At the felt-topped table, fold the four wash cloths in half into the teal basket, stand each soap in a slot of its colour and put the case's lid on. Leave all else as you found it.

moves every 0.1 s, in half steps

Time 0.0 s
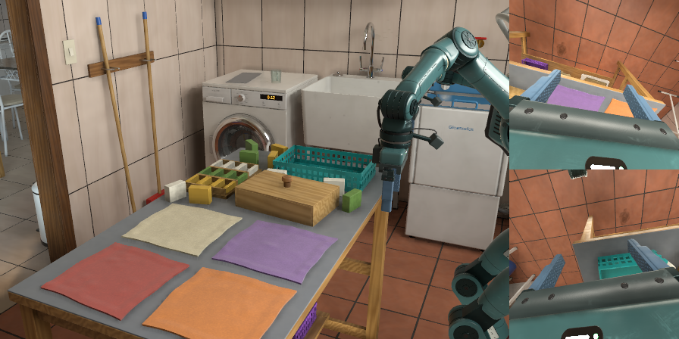C520 R628634686500600500462500407110e675587744 L572618525499600500461500408110e619543581

hold
R498500501500504500500
R496500500500510500497
R496500500500518500500
R494500502500524500500
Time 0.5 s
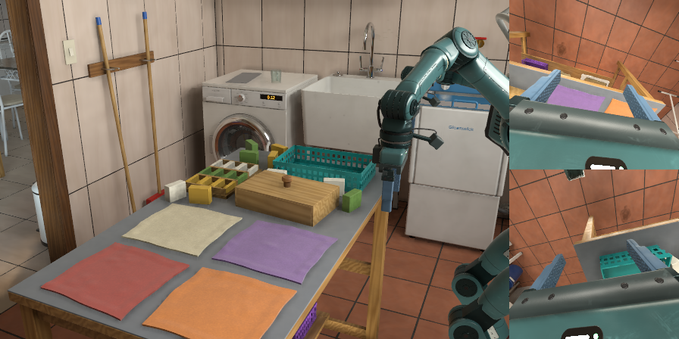C520 R627634686500600500453500412107e675587744 L572618525499600500461500408110e619543581

R491500501500530500500
R489500502500536500495
R488498503500538500500
R488498503500536500500
R489500502500536500500
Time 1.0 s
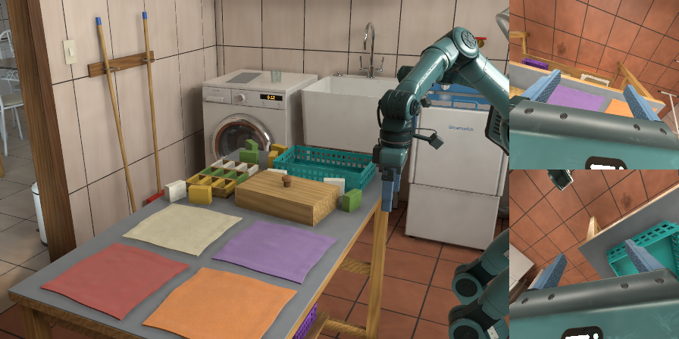C520 R624634687500600500429500430102e674586743 L572618525499600500461500408110e619543581

R489500502500536500496
R489500502500538500500
R489500502501538502497
R489500502501536502500
R489500502500536500500
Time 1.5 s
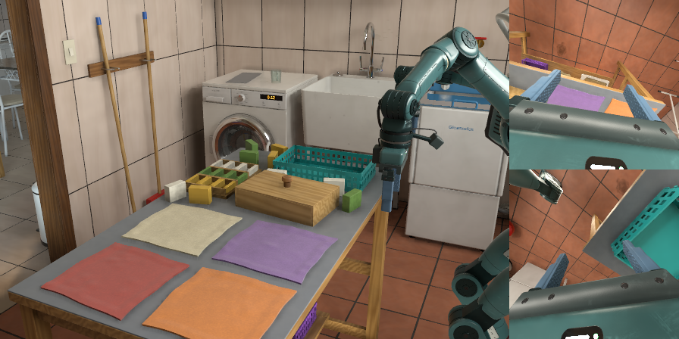C520 R621634688500600500408500462095e673586742 L572618525499600500461500408110e619543581

R488500503500536500500
R488500503500536500496
R489500502500538500500e498490497
R489500502500538500497
R489498502500536500500
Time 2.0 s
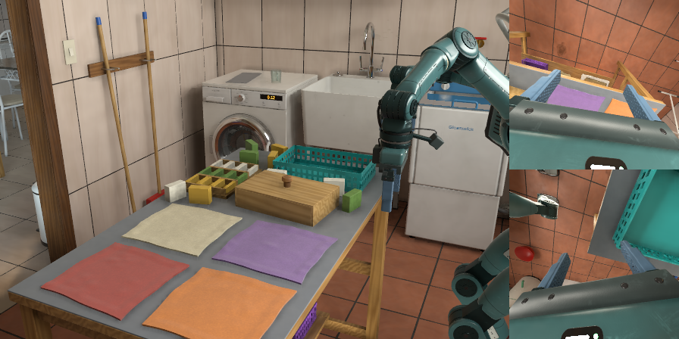C520 R618634688500600500400500497088e671584741 L572618525499600500461500408110e619543581

R489500502500536500500
R489500502500536500500
R488500503500536500495
R488498503500536500500
R488498500501538502500
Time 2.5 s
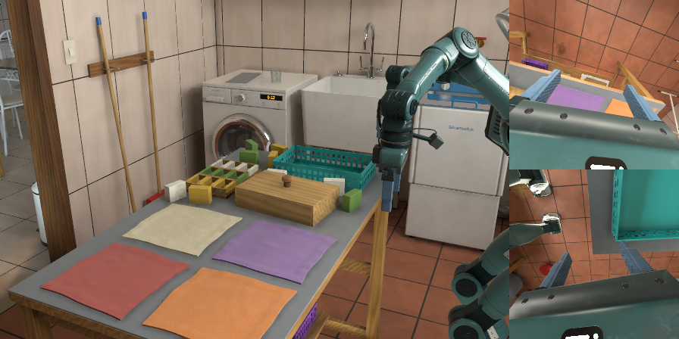C520 R615633689500600500405501532083e670584740 L572618525499600500461500408110e619543581

R489500502501538502500
R489500502500536500496
R488500503500536500500
R488500503500536500500
R491500501500526500500
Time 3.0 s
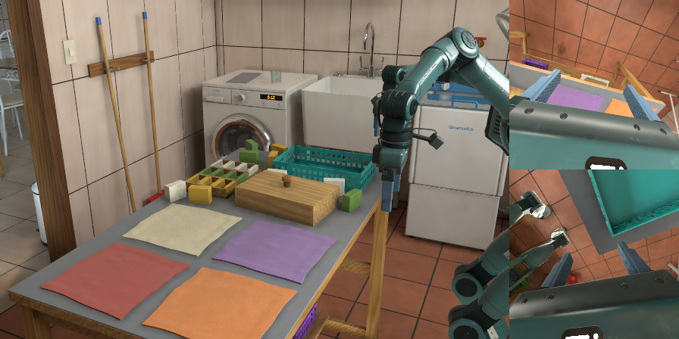C520 R612633690500600500421500562079e669584738 L572618525499600500461500408110e619543581

R497500499500512500500
hold
hold
R498500501500502500497
R497500502500516500500
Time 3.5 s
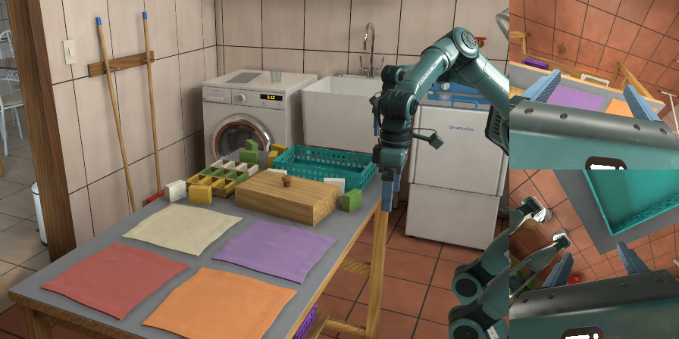C520 R611633690500600500425500566076e668584738 L572618525499600500461500408110e619543581

R492500503500530500497
R489500502500536500500
R487500501500536500500
R488498503501536502500
R489498502501538502495
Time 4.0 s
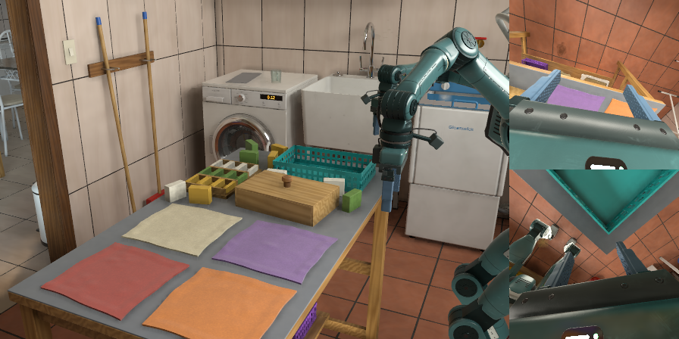C520 R608633690500600500451500587070e667583737 L572618525499600500461500408110e619543581

R489500502500538500500
R489500502500536500500
R489500502500536500500
R489500502500538500496e497492495
R489500502500536500500e497492495
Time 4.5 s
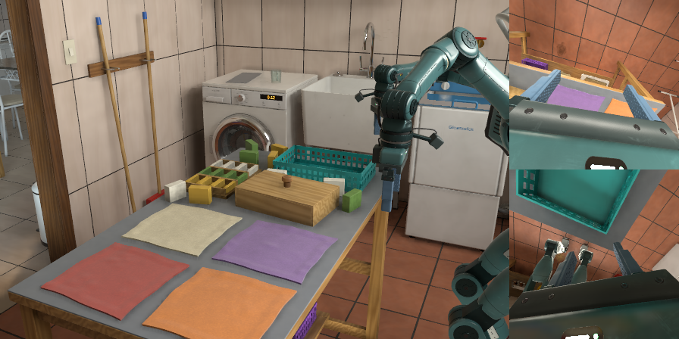C520 R605633691500600500485500599065e666582735 L572618525499600500461500408110e619543581

R488500503500536500497e497494495
R488500503500536500500
R488498500501536502500
R488498500501538502500
R489500502500538500496
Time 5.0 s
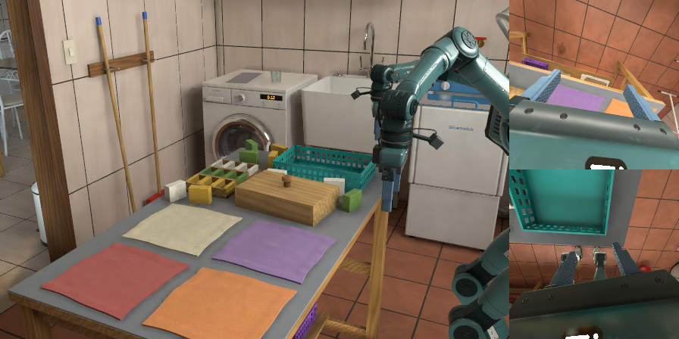C520 R602633691500600500520500598058e664581734 L572618525499600500461500408110e619543581

R489500502500536500500
R489500502500536500497
R489500502500536500500
R488500503500536500500
R488500503500536500500
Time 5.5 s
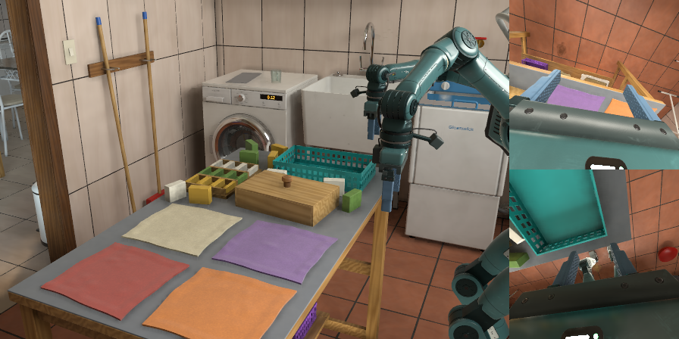C520 R599633692500600500553500585055e663581732 L572618525499600500461500408110e619543581

R489500502501536502496
R491500501501534502500
R492498503500530500500
R492500503500524500500
R494500502500516500500
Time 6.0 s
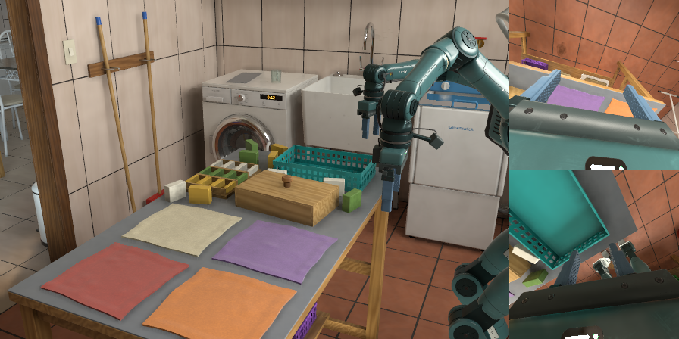C520 R597633693500600500573500568051e662580730 L572618525499600500461500408110e619543581

R498500501500508500500
R500500500
hold
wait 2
L502500499500502500500
L503500498499504498500
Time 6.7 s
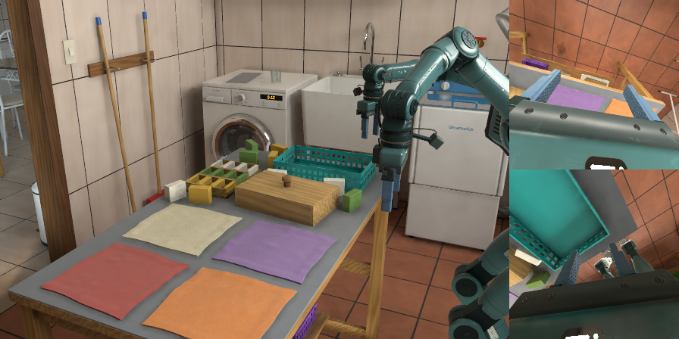C520 R597633693500600500575500566051e662580730 L572618525499600500461500408110e619543581

L504500495498506497500
L505500492495510496500
L506502491494512494500
L511502491495516492500e490512511
L511500488494518490500e489516512
